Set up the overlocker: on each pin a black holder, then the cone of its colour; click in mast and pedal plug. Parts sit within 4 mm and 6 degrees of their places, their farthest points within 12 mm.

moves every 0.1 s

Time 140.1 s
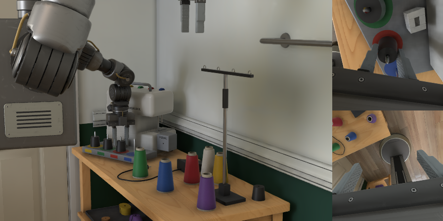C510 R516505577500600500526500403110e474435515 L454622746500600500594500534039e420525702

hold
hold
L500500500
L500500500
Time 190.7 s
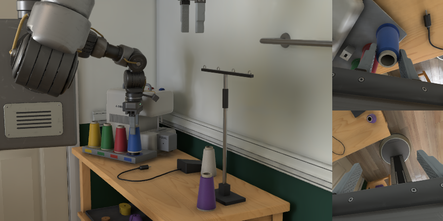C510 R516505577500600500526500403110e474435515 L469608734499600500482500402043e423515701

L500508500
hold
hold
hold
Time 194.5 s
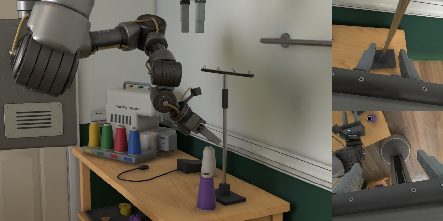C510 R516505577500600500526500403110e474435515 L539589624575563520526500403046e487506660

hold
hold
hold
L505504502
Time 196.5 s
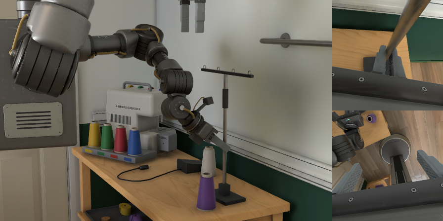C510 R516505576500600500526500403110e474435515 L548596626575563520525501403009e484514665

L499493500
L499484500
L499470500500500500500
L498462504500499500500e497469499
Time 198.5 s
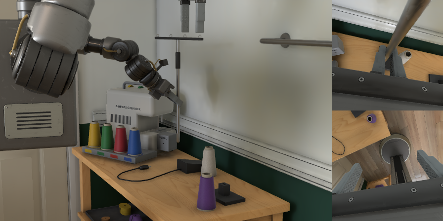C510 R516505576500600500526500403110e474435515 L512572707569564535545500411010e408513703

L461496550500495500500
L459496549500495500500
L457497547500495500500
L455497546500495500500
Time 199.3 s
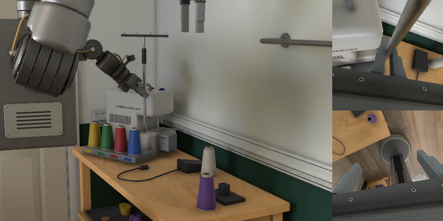C510 R516505577500600500526500403110e474435515 L479570743564564542555500417010e376526697

L454504544500496500500e479512490
L455507544500497500500e482509491
L459513540501497500500e488506494
L465517536500497500500e493506496
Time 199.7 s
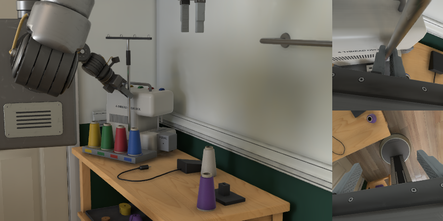C510 R516505577500600500526500403110e474435515 L463574760562564545558500419010e369529693

L477520524500497500500
L488518512
L496512503
hold
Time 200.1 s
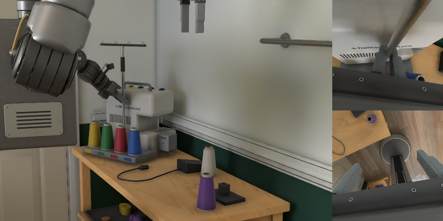C510 R516505577500600500526500403110e474435515 L458580765561564546560500420010e368531693

hold
hold
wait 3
L501499499
hold
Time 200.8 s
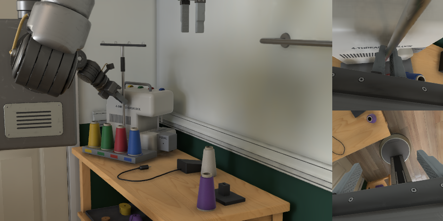C510 R516505577500600500526500403110e474435515 L458580765561564546560500420010e368531693

hold
L500499499
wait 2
L500503499
L500507499500499501500
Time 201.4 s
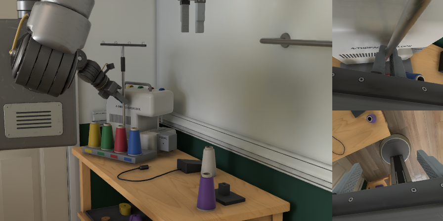C510 R516505577500600500526500403110e474435515 L458581765561564546560500420010e368531693

L499509499
L500510500
L500511500
L500512499
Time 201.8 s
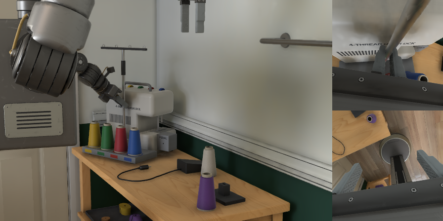C510 R516505577500600500526500403110e474435515 L458585765560565546561500421010e368531693

L500508499
L500503499
hold
hold
L500503500
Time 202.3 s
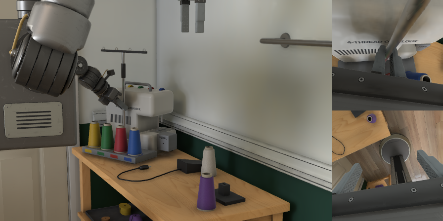C510 R516505577500600500526500403110e474435515 L458587764560565546561500421010e368531693

L500507500
L500510500
L500511499
L499512499
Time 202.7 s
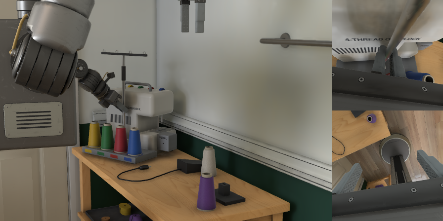C510 R516505577500600500526500403110e474435515 L458590765561565546561500421010e369531693

L499513499500500500500e500505499
L499516500
L500519500
L500520500
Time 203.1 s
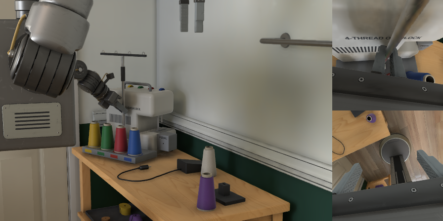C510 R516504575500600500526500403110e474435515 L458590764561564547561500421011e369532694

hold
hold
hold
L500515500
L500509500
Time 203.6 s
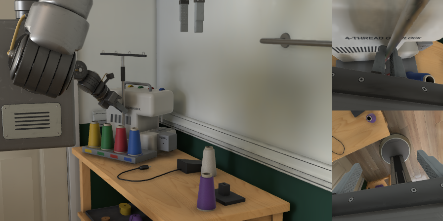C510 R516504575500600500526500403110e474435515 L458590764561564547561500421011e369532693

L500503500
L500498500
L501497500
hold
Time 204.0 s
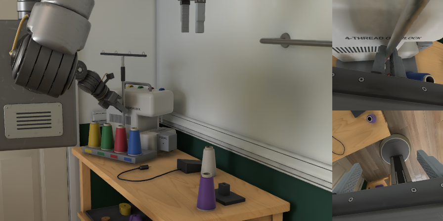C510 R516505577500600500526500403110e473436515 L458590764561564547561500421011e368532693

hold
hold
hold
L501498500
L501499500499501501516
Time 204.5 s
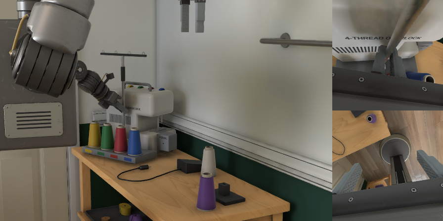C510 R516505577500600500526500403110e473435515 L458590764561564547561500421011e368532693

hold
hold
hold
hold
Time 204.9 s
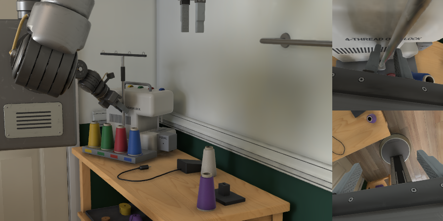C510 R516505577500600500526500403110e474435515 L458590765561564547561500421027e368531693

hold
hold
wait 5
L495496496
L490491492
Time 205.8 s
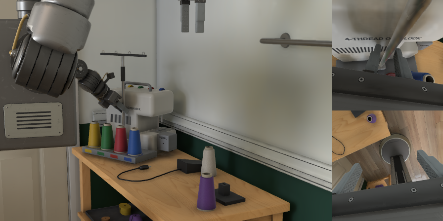C510 R516505577500600500526500403110e474435515 L458590764561565546561500420027e368531693

L484484484500500501500
L483480477500501502500e477507486
L489482463499503503500e477507485
L499490452499505504500e481505487
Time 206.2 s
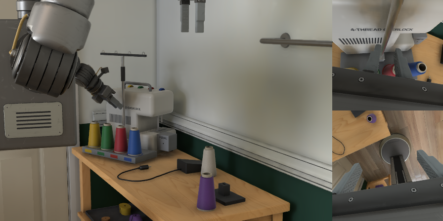C510 R516505577500600500526500403110e474435515 L452583756560566545560501420027e360534688

L510499445499505504500e488501492
L517505442499506504500e496498497
L521509442498506505500e502498502
L523510443498506505500e508496506
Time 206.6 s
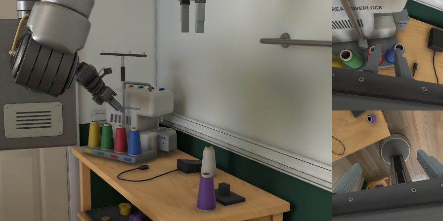C510 R516505576500600500526500403110e474435515 L457584734559570540554503416027e357534686

L524512444498506504500e514494509
L525514444498506504514e519493512
L525515444498506504500
L526515445498506504500
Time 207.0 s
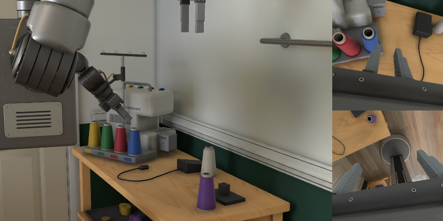C510 R516505576500600500526500403110e474435515 L466589713558574535547504412032e363531690

L526515445498506504500
L525515446498506504500
L525515446498507504500
L525515445498507504500
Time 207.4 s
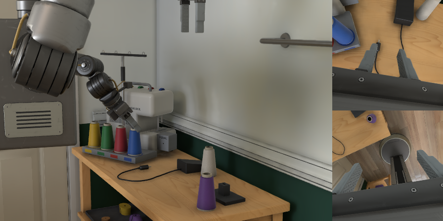C510 R516505576500600500526500403110e474435515 L475595692556578529540505408041e380524698

L525514445498507504500
L525514445498507504500e576491510
L524514445498507504500e582493505
L523514443497507504500
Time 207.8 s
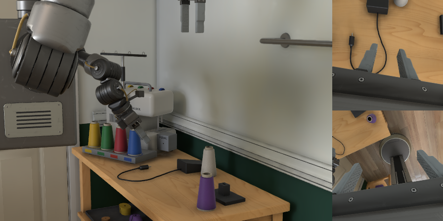C510 R516505576500600500526500403110e474435515 L484601671554581522531504405041e409519703

L523512443498506503500
L523512443498506503500
L522512442498507502500
L522511443498507502500e593493459
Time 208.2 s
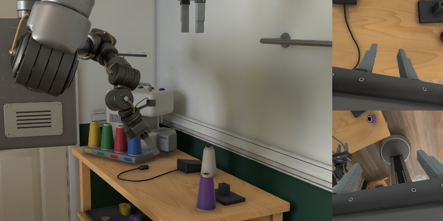C510 R516505576500600500526500403110e474435515 L492606649553584515523503403041e444518695

Re501501500 L520510443499507502500e592492447
L520509443499506502500e584499442
L520509442499506502500e569507440
L519511441499506502500
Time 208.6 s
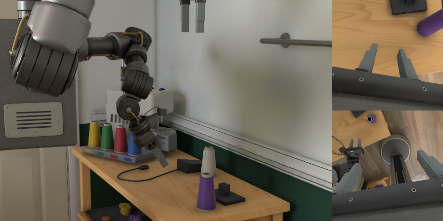C510 R516505576500600500526500403110e474435515 L500610627552585509514502401041e476518674

L519510442499507502500
L518509442499507501500e541504440
L517508442499507501500e536499440
L516508442499506501500
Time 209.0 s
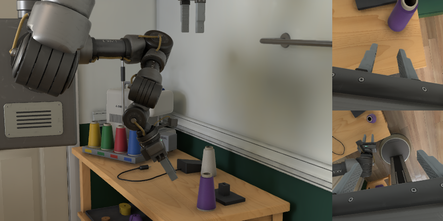C510 R516505577500600500526500403110e474435515 L507613605551586503505501400041e493519650

L516507444499506501500
L514507450499505501500
L511505463
L507503476500502500500
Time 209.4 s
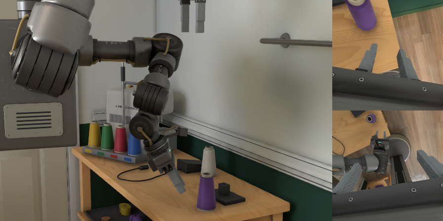C510 R516505576500600500526500403110e474435515 L512616586550587500499500400041e499522633

L504502488
L501501495
L500500499
hold
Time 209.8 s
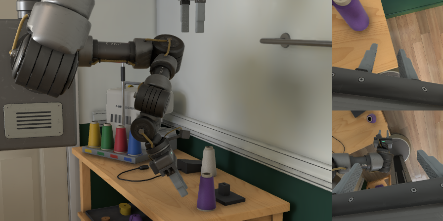C510 R516505576500600500526500403110e474435515 L513617583550587499498500400041e500522630

hold
B500500502
B500500506
B500500513
B500500521
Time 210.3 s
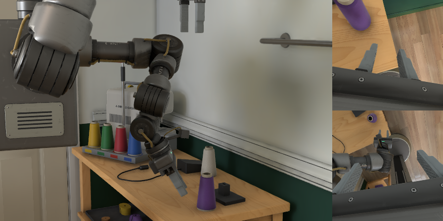C510 R516505578500600500527500404110e474435516 L512616584550587500499500400041e499522632

B500500529
R499500502 B500500535
L499500501 B500500541
B500500547
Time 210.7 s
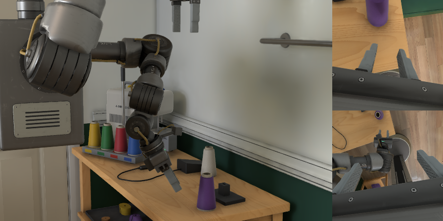C510 R512505589500600500537500407110e476436523 L507616595550587505509500400041e489522640

B500500553
B500500559
R499500501 L499500501 B500500563
B500500569
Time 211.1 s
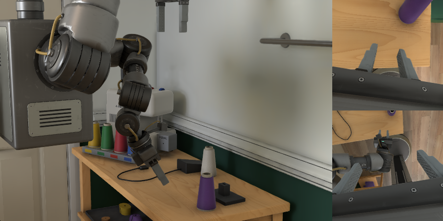C510 R502505606500600500552500415110e478436535 L497617611548587513526500403041e471522653

B500500573
B500500576
B500500579
R499499500 B500500583
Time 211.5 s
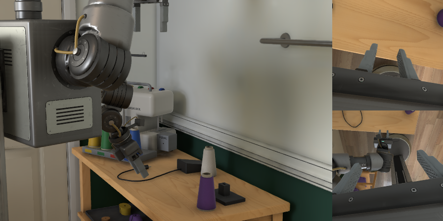C510 R485505625500600500570500428110e478436550 L479617629544587524547500412041e445522664

B500500585
B500500585
B500500587
B500500587
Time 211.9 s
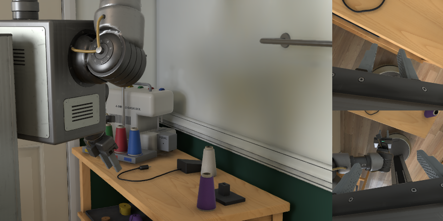C510 R461505642500600500585500448110e473436568 L455617644537587534567500426041e413522669

L500499500 B500500588
B500500587
B500500584
B500500581
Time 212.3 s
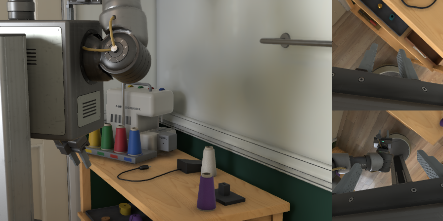C510 R434505652500600500596500471110e464436583 L427616652527587542584500445041e380522666

R501500499 B500500580
B500500577
B500500572
B500500568
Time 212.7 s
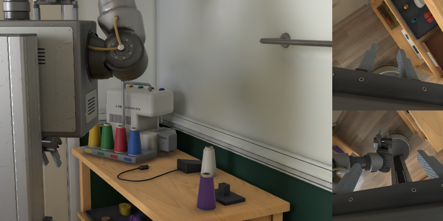C510 R409505655500600500600500493110e453436595 L402616654517587547594500465041e353522657

B500500564
B500500559
B500500551
L501500500 B500500546
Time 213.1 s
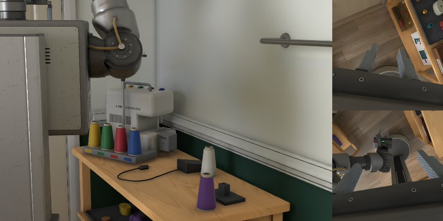C510 R389505653500600500599500511110e443436602 L382616651509587549598500482041e333522645

R502500500 B500500540
B500500534
L501500500 B500500527
B500500520
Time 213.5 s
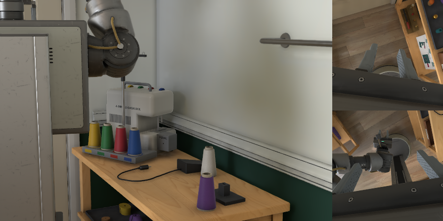C510 R377505651500600500598500521110e437436605 L371616647503587550600500493041e323522637

B500500512
L501500500
B506500501
B516500500
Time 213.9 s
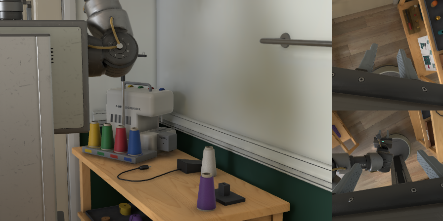C510 R375505650500600500597500523110e435436606 L369616647502587550600500495041e321522636

B529500500
R499502506 B541500500
L499502504 B552500500
B559500500
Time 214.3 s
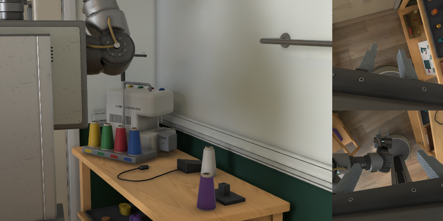C510 R371504665500600500597500523110e432435622 L365616662502587550600500495041e317522651

B564500501
B566500501
B567500501
B563500501
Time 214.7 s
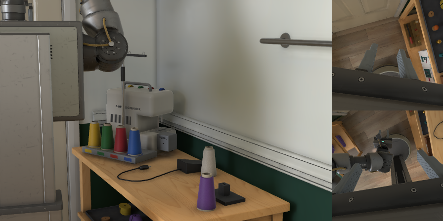C510 R365505693500600500597500523110e425435648 L358616689502587550600500495041e310522678

B557500501
B550500500
B539500500
B528500500
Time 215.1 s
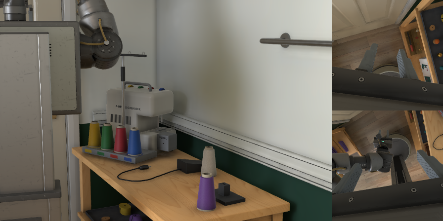C510 R359505715500600500597500523110e420435669 L353617711502587549600500495041e305522698

B516500500
B505500498
B499500492
B499500483
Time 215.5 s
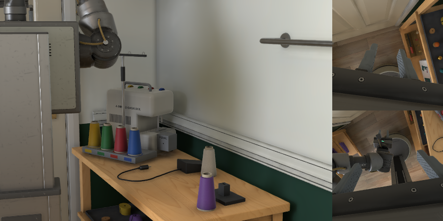C510 R359505718500600500597500523110e419435673 L353617714502587550600500495041e305522703

B500500472
B500500463
B500500455
R502500501 L501500501 B500500447
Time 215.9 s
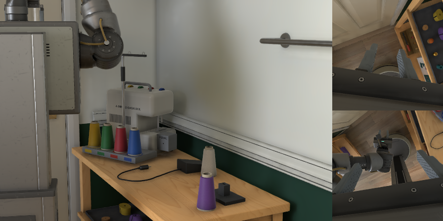C510 R370505721500600500599500513110e426435670 L364617718507587549599500484041e315522711

L502499499 B500500440
B500500434
B500500429
B500500424
